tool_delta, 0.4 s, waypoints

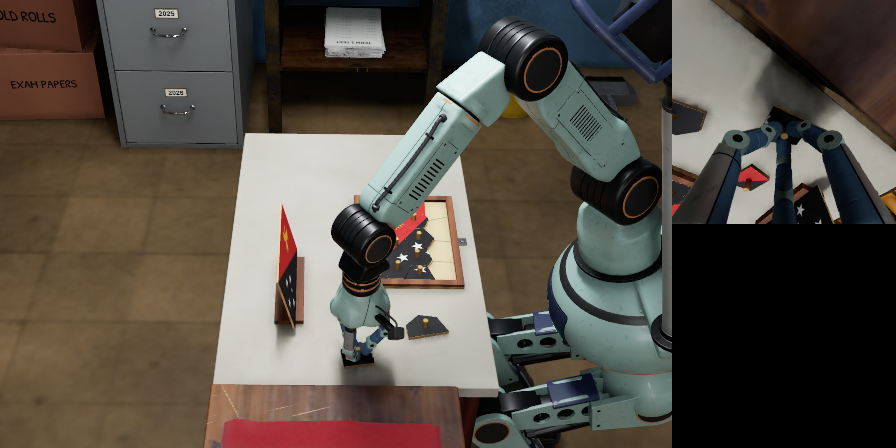R 53 1155 1012, 0 100 0, -99 0 -12, 6, tips 0 -11 148, 10 6 148, -10 5 148. Base. Camera 1178, 1 66 75, 100 -1 0

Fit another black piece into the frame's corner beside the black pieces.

R500500498500500500494t500510494i487492491m512493492 B500500500
